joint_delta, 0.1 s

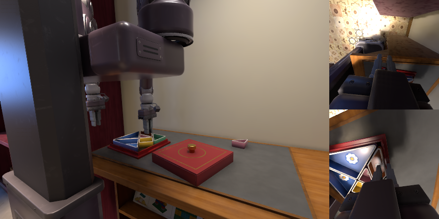R joints -46 76 15 65 1 24 -38, 379 141 56, 0 1 -100, 99 -11 0, 16. L joints 47 41 43 112 1 -16 36, 214 358 116, 0 0 -100, 99 -10 0, 16. Torso joints 886. Base. Camera -289 -400 300, 83 53 -15, 54 -84 -4

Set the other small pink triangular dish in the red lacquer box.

R513455513540500492476500 L499500500500500500500500 B500500500
